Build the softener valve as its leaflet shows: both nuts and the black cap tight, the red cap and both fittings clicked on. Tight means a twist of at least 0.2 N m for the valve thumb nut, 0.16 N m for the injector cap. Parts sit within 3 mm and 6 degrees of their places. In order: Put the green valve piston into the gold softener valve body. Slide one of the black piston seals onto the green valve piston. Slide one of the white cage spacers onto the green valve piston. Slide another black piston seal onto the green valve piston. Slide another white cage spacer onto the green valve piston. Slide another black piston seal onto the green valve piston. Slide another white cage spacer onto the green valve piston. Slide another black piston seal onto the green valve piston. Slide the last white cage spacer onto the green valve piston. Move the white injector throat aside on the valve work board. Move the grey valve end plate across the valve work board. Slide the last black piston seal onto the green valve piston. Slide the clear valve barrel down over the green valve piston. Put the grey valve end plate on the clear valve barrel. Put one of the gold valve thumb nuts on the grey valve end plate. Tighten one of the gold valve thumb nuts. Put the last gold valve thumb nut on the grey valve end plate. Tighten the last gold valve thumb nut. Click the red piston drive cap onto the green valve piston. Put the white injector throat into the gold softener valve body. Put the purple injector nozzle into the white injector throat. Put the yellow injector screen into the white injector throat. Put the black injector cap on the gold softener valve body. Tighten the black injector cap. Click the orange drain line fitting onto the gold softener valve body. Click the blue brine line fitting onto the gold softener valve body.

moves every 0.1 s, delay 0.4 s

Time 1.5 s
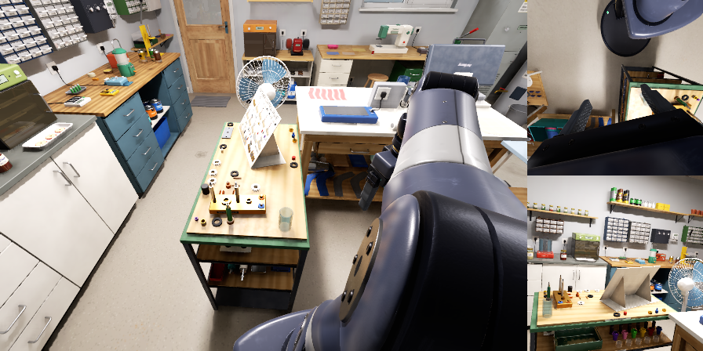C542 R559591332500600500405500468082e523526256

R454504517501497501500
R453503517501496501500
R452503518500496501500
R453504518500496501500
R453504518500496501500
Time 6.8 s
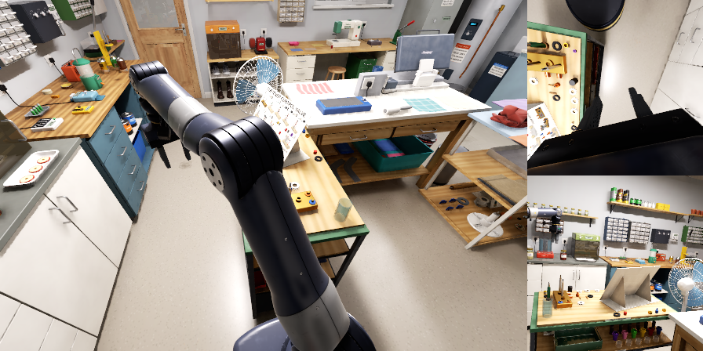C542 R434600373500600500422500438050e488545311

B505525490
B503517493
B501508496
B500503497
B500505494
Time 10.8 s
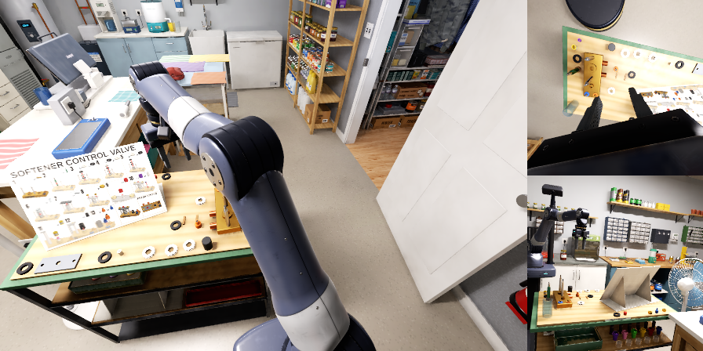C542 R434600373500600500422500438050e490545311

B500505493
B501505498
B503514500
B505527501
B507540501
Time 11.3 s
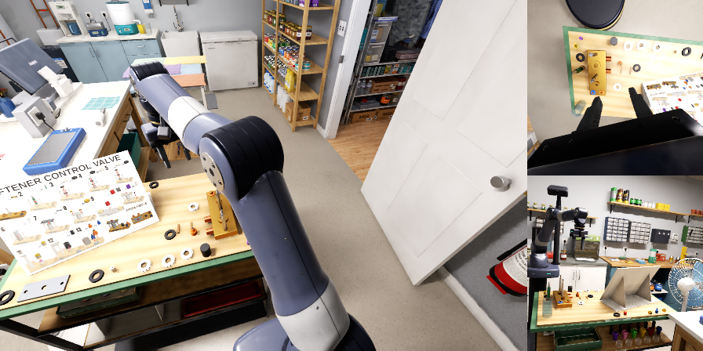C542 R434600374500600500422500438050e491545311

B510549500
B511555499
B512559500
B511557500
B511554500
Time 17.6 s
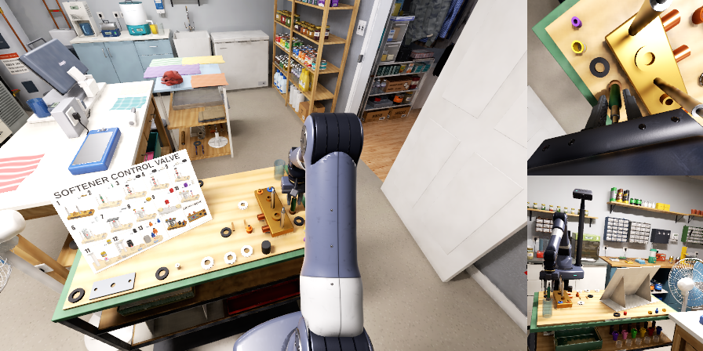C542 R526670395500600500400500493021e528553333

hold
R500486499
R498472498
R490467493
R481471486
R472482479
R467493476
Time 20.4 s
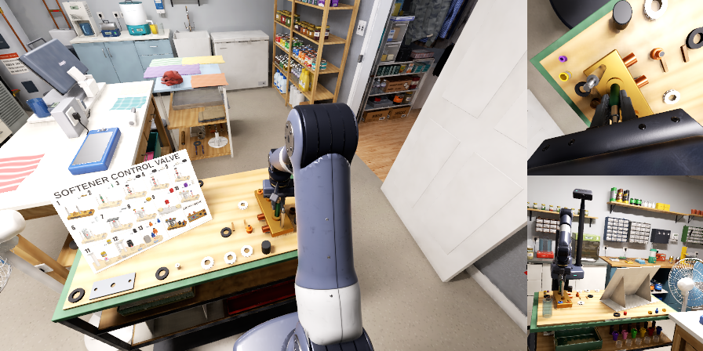C542 R509663383500600500400500493019e520545323

R500501500500500500507
hold
R501500499
R501492503
R500477510
R499464517
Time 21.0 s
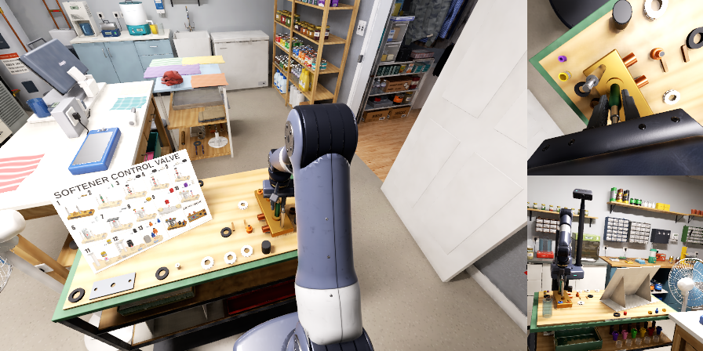C542 R509663383500600500400500493026e520545323

R498458520
R488462513499503500534
R471476499498507500500
R459492487497509500500
R455503480496510500500
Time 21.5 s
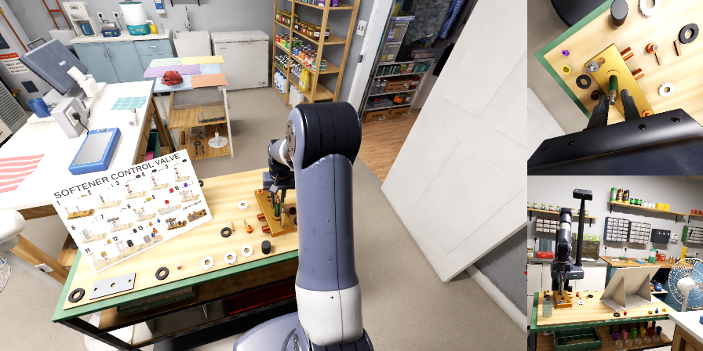C542 R509652389500600500400500493026e520543321

R455508477496511500500
R455510475496511501500
R454510475496511501500
R455509476496511501500
R455509476496511502500
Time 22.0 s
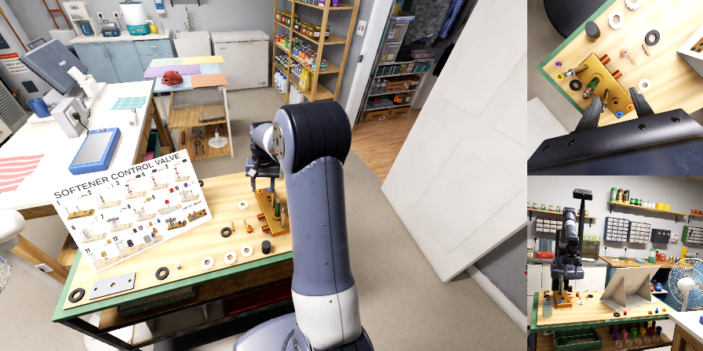C542 R490645385500600495400500508060e512542318

R454510475496511502500
R455510476496510502500
R454509476496510502500
R453509475496511502500
R455509476496511503500
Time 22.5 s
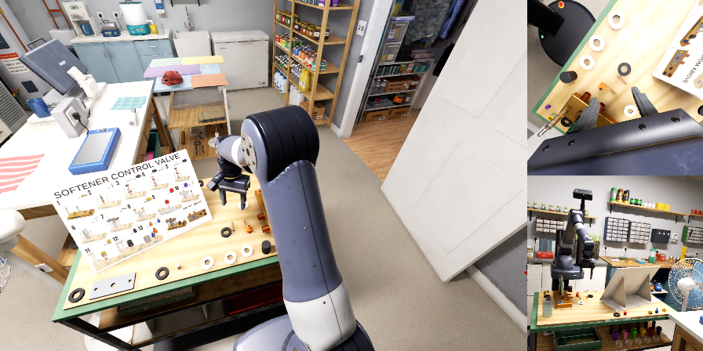C542 R465650371497599488404500529060e500545317

R454509476497511503500
R455510476497511503500
R455510475496511503500
R455509476497511503500
R455509477497511503500
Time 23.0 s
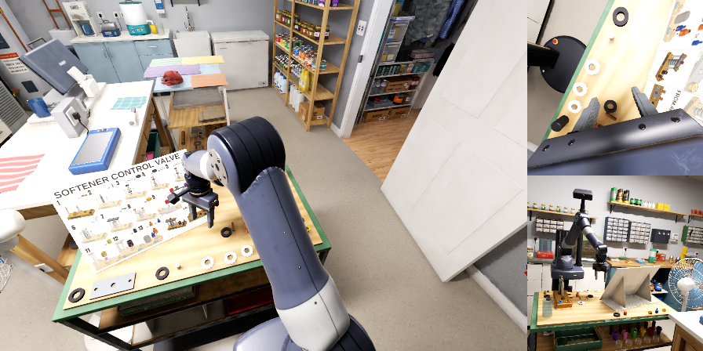C542 R439656357490598481412501548060e488549315

R455509477497511504500
R454509476497511504500
R455509476497510504500
R455509476497511504500
R455509476498511504500
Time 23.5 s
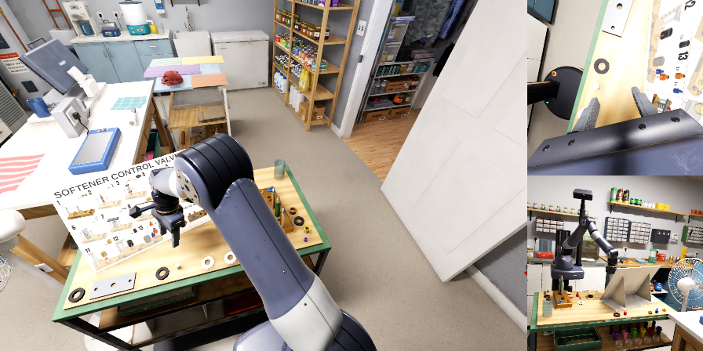C542 R413662343482596478424501565060e476556311

R454509475498511504500
R454509476498511504500
R455509477498511504500
R455509477498510504500
R455509477499510504500
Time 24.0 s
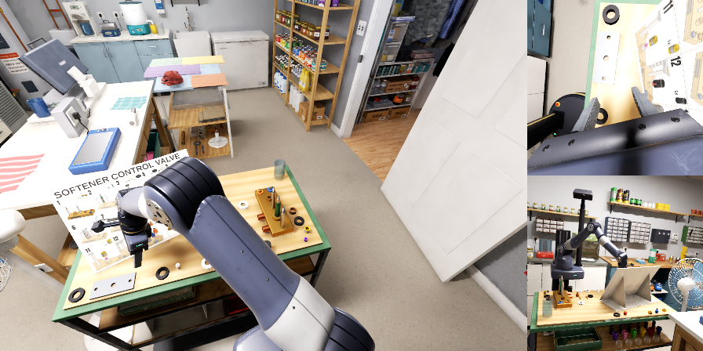C542 R388668329472593478439500579060e464565306

R455509476499511504500
R460508479499510504500
R467509483499508504500
R480507490499505503500
R493502497
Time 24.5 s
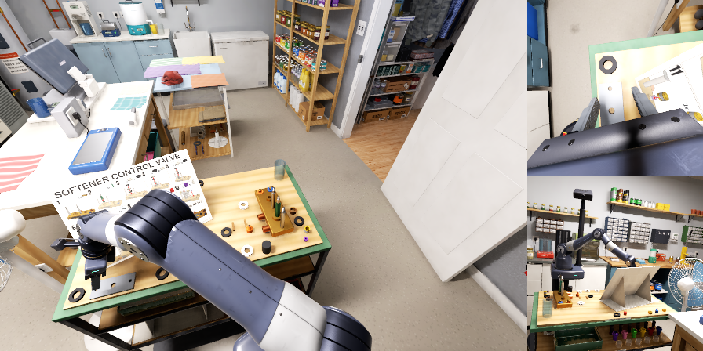C542 R363673315462591481457500590060e452578298

hold
R501499500
hold
R501503499
R502509498
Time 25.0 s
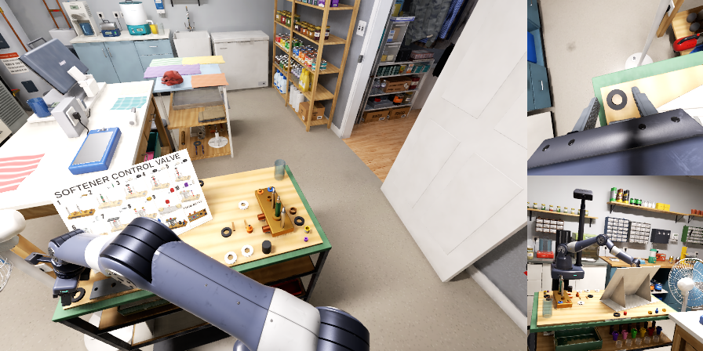C542 R350677309456588484466501594060e448585295

R502513498
R501512499
R501508499
R501503499
hold
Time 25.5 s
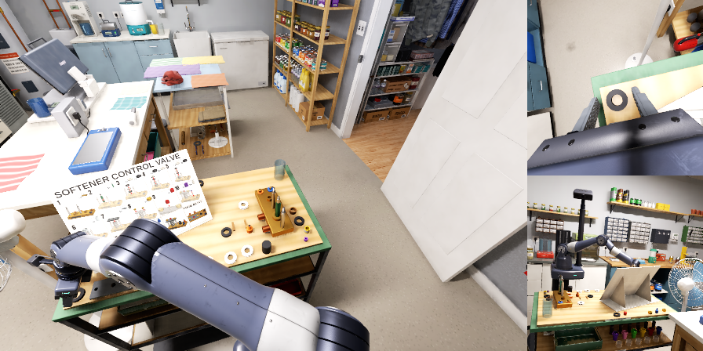C542 R350681308456588484466501594060e447587295

R501499500501500500460
R501499500501500500460
R501499500500500500460
R501499500500500500460
R501499500500500500490
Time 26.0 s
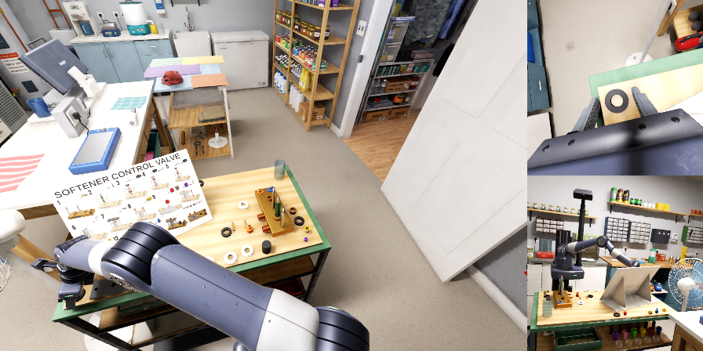C542 R350683308456589484466500594055e446588295

R501499499500500501490
R501499500500500501490
R502499500500500500500
hold
hold
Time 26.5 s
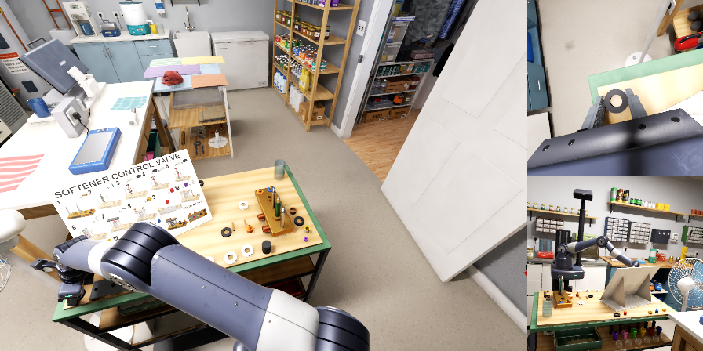C542 R350683308456588484466500594040e446588295

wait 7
R508486503
R518475507
R531475513
R541485517
R546487519
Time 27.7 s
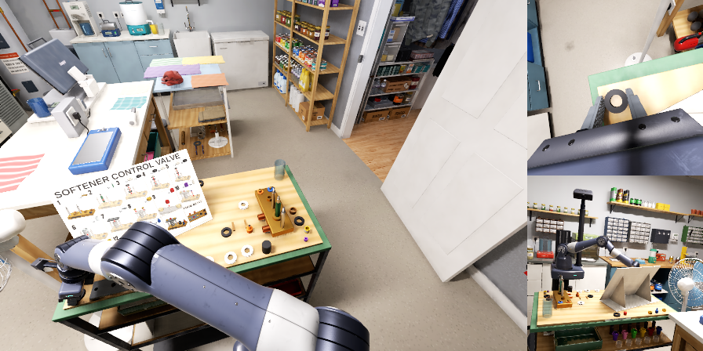C542 R352681309456588484466500594040e448586295

R547488520
R546488520
R547488520
R547488519
R547488520
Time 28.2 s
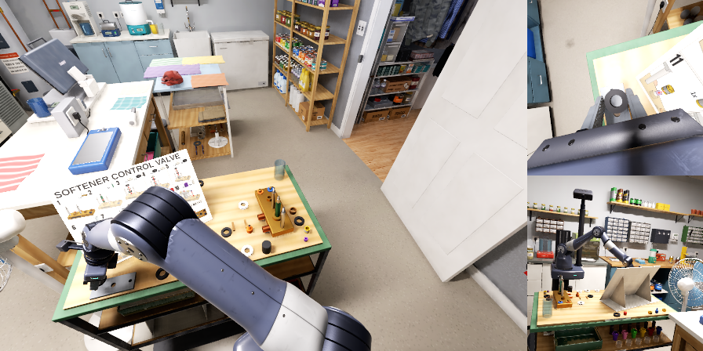C542 R372672319455588484466500594040e459567300

R546488520
R547488520
R547488519
R547488519
R546489520
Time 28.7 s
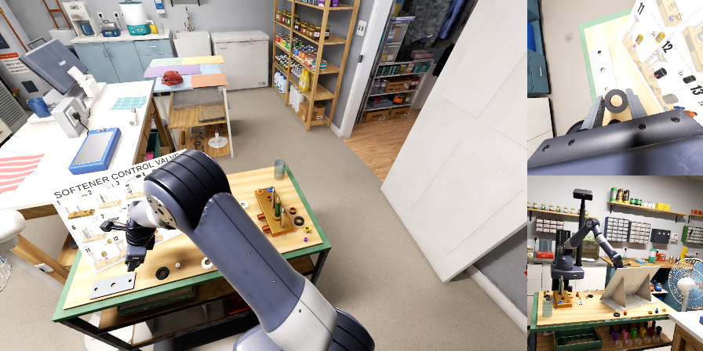C542 R397665331456588484466500594040e474554306

R546489520
R547488520
R546488519
R547488520
R546489520
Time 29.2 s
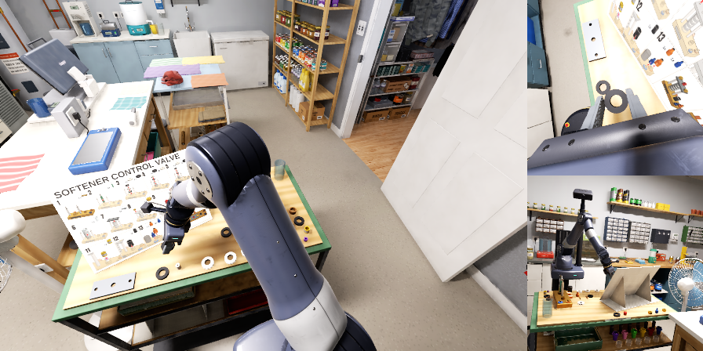C542 R423659342456588484466500594040e489545309

R547489520
R547488520
R546488520
R546488520
R547489520
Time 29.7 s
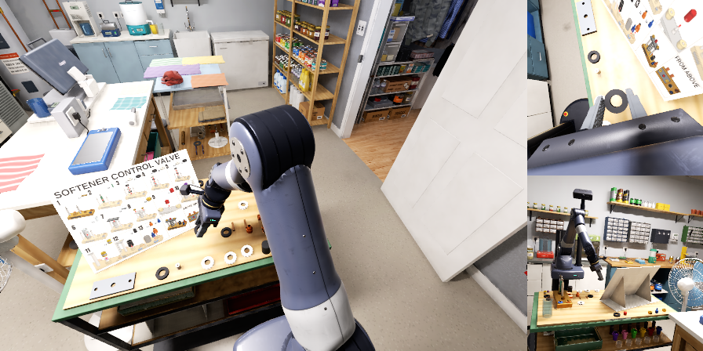C542 R448653354456588485466500594040e504540312

R546489520
R546488520
R545489519
R546489520
R545489520
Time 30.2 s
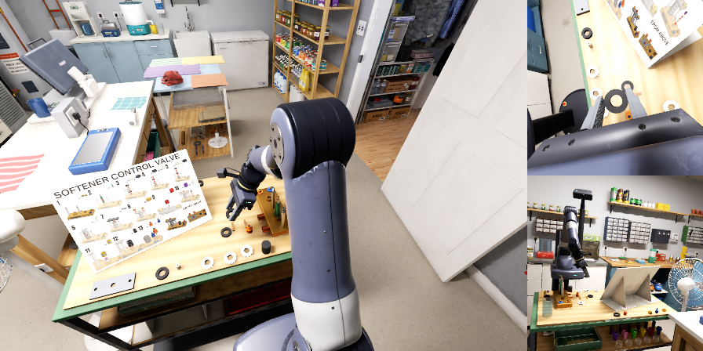C542 R473647366456588484466500594040e516539314

R546488520
R544491519
R534501515
R521511508500500500500
R510509504
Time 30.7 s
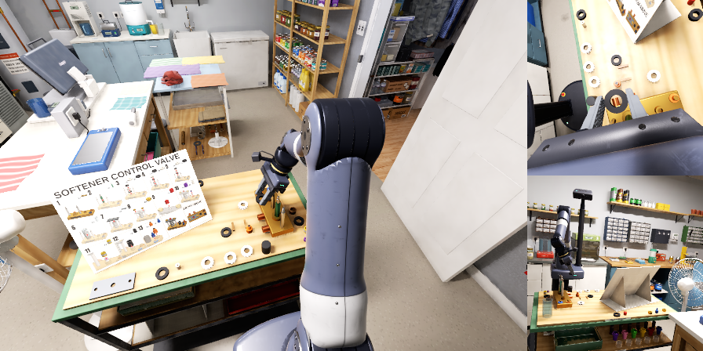C542 R498641378456588484466500594040e527540317

hold
hold
hold
hold
hold
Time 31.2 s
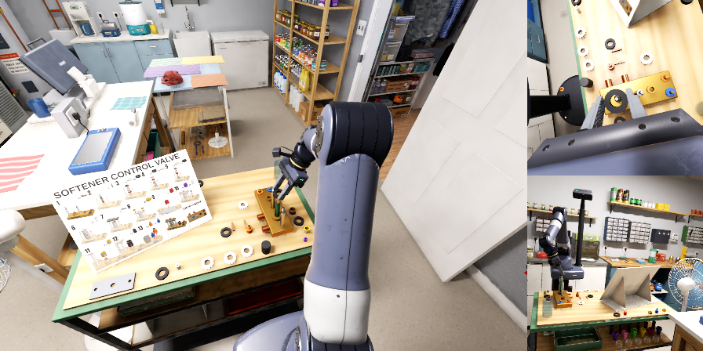C542 R508643383456588484466500594040e531543322

R500500499
R499500499
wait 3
R500512498
R499524498
R499530499
R500531499
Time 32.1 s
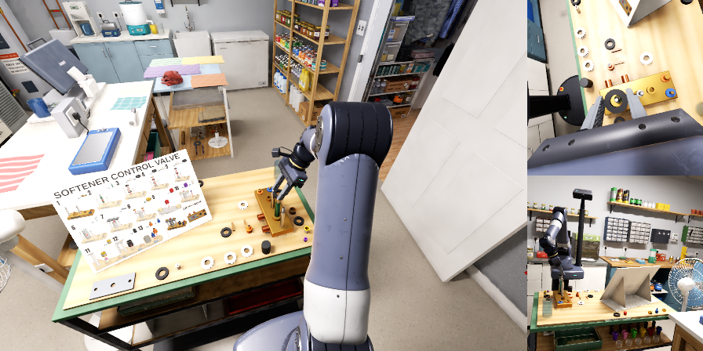C542 R508643383456588484466500594040e531543322

R501533499
R501532499
R501529499
R500527499
R500521500
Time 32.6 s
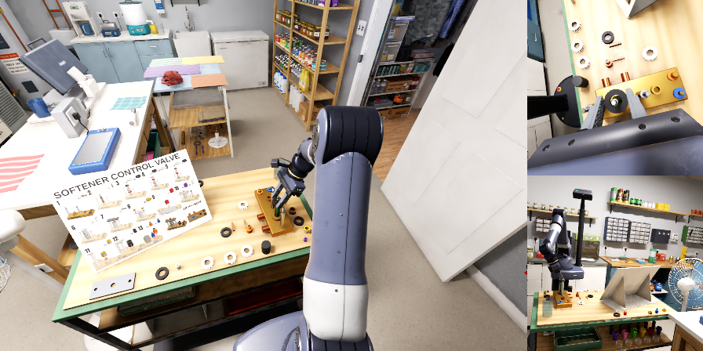C542 R508657382456588484466500594040e531550330

R500513499
R501506499
hold
hold
R500500499500500500514
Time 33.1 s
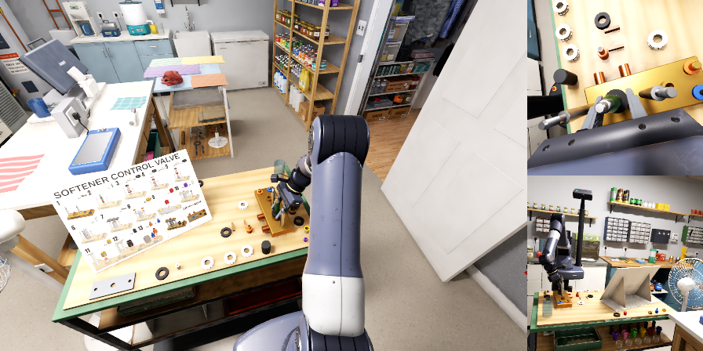C542 R508672383456588484466500594040e532556336

R500500499500500500509
hold
hold
R501490499
R501474499
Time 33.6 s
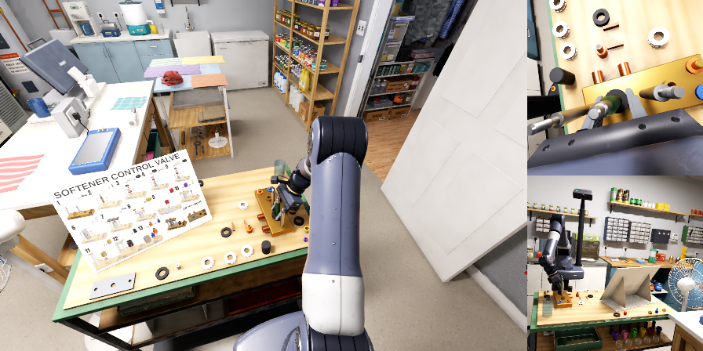C542 R508673382456588484466500594046e532556336

R500459499
R500450499
R500446500
R500446499
R499447498
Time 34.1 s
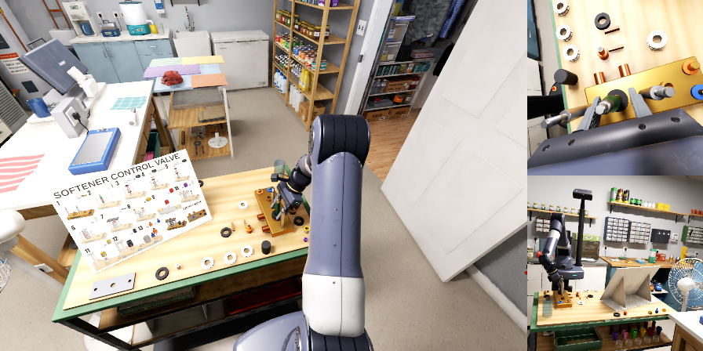C542 R508665382456588484466500594049e531551331

R496447496
R486462489500500500511
R471486478
R462507472
R461521472
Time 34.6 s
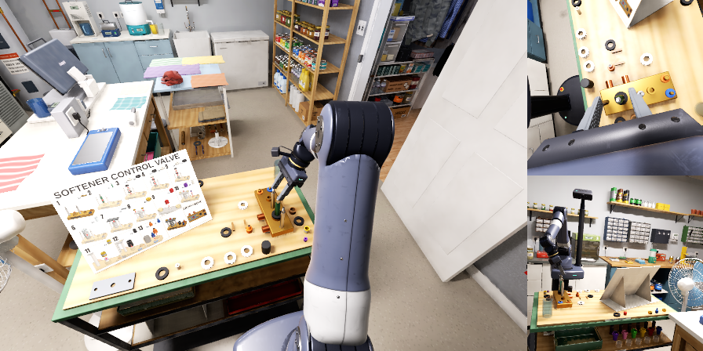C542 R507636382456588485467500594049e530540317

R465528474
R465531473
R465531473
R465531474
R466530474
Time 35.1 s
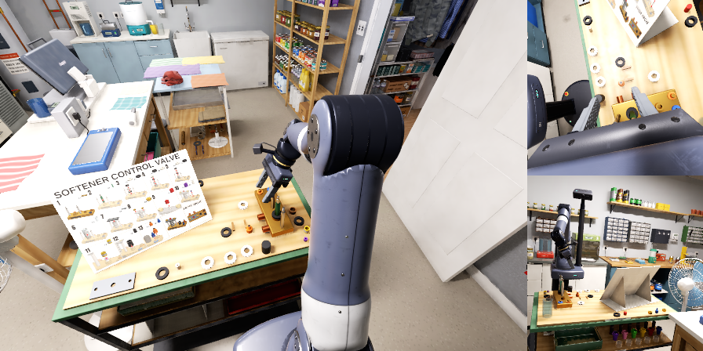C542 R491635370456589485466500594060e523535309

R466530474
R465530473
R465530474
R466530475
R466531474
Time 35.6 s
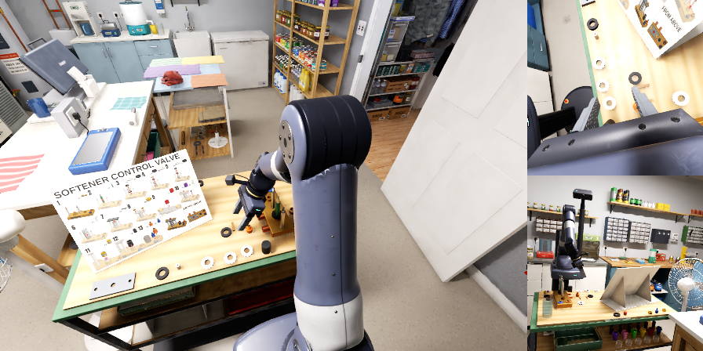C542 R471653355456589485467500594060e513538311

R470528477
R476524482
R484516488
R494506495
hold
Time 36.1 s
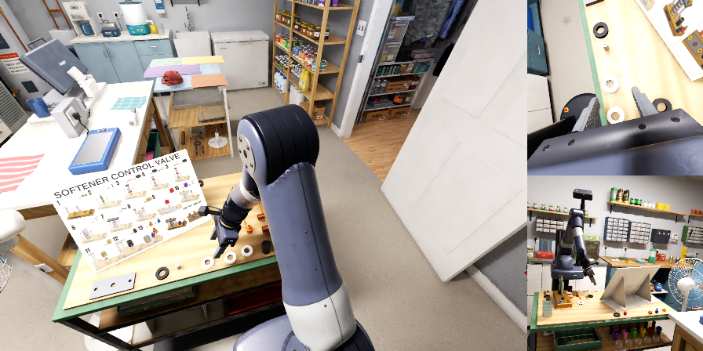C542 R452670340456589485466500594060e498545315

hold
hold
hold
hold
R502499500
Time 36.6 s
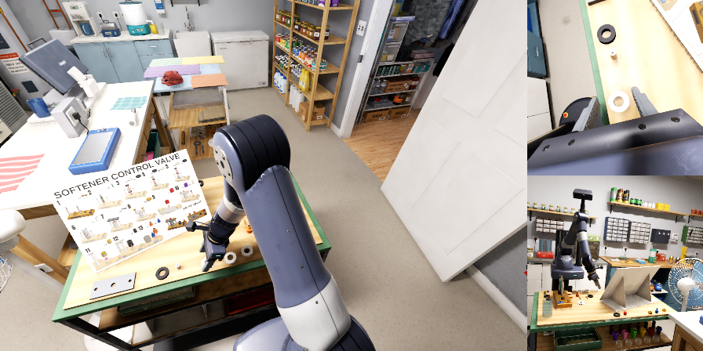C542 R446676336456588485467500594060e494547316

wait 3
R502506500
R503513501
R502515502
R501512501
R501507500
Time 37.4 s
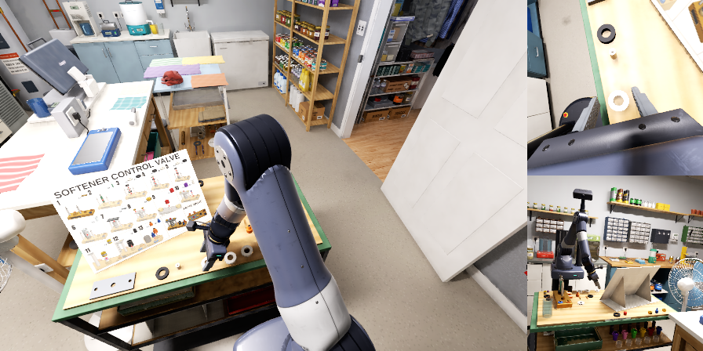C542 R446676336456588485466500594060e494548317

hold
hold
R501499499500500500460
R501499499500500500460
R501499499500500500460
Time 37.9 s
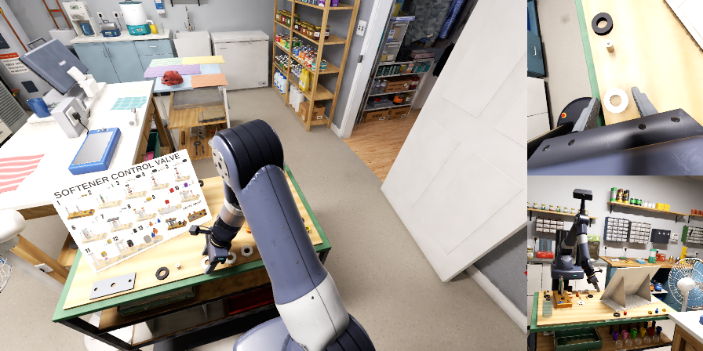C542 R447683337456588485467500594060e492552321

R501500500500500500460
R501500500500500500490
R501500500500500500490
R501500499500500500490
hold
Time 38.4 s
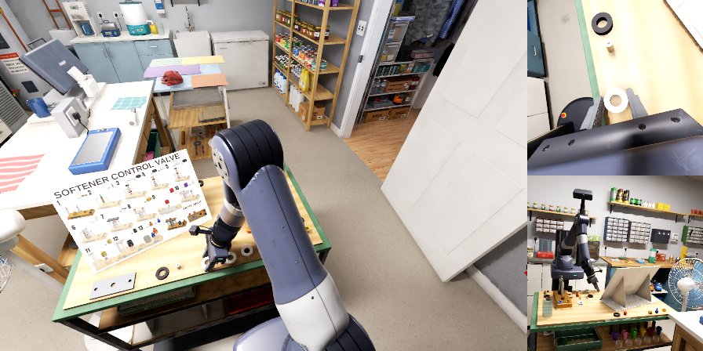C542 R447683337456588485467500594040e492552321

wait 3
R510489506
R520478513
R529472520
R534472524
R537472526
R536472525
R536472525
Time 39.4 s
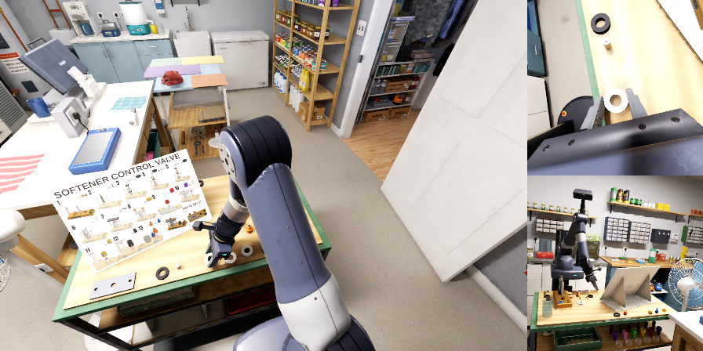C542 R453677341456588485466500594040e499547319

R537472525500499500500
R537472526
R536472526
R535473525
R536473525
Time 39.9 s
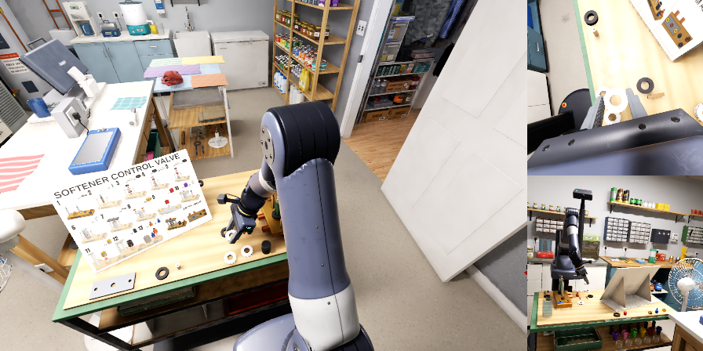C542 R472661355456588484466500594040e515540316

R537472526
R537472526
R536477525
R534484524
R524502516
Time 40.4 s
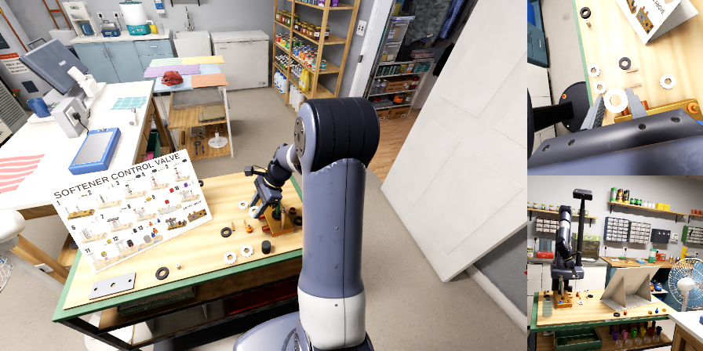C542 R492646370456588484466500594040e525539315

R512517508
R504515503
R501505500
hold
hold
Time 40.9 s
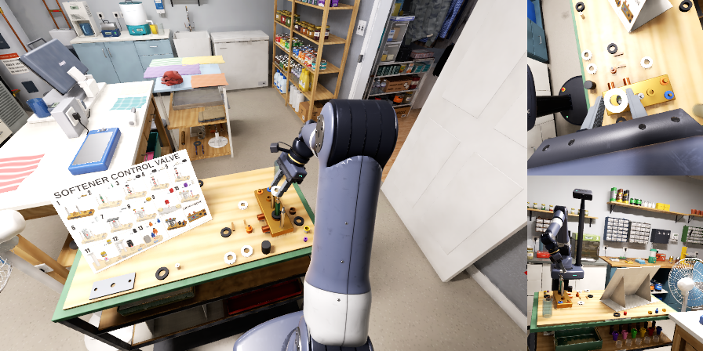C542 R508640382456588484466500594040e531543321

hold
hold
hold
R499499498
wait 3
R501511500
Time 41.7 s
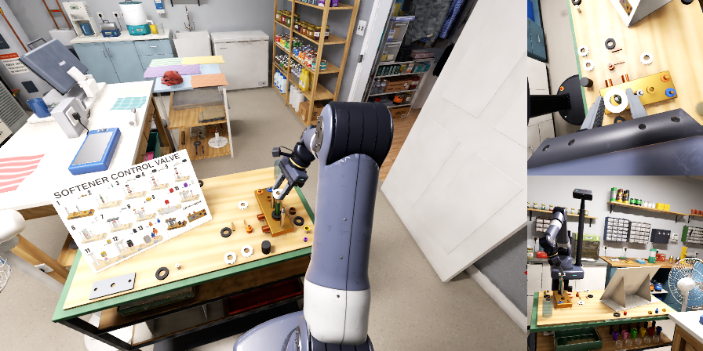C542 R508643383456588484466500594040e531543322

R501523500
R500529499
R500530499
R500531499
R501530499
